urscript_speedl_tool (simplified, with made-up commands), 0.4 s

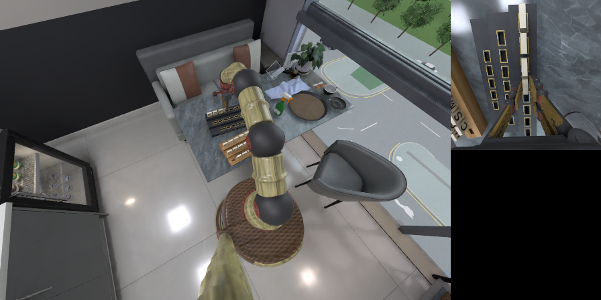R 8 903 788, 1 100 0, -34 0 94, 19. Base. Camera 1017, 0 90 43, 100 0 0

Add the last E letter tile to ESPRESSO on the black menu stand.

speedl(in_tool([0.005, -0.082, -0.090, 0.00, 0.01, -0.04]), a=5)
rq_move(218)
set_base([0.000, 0.000, 0.000])
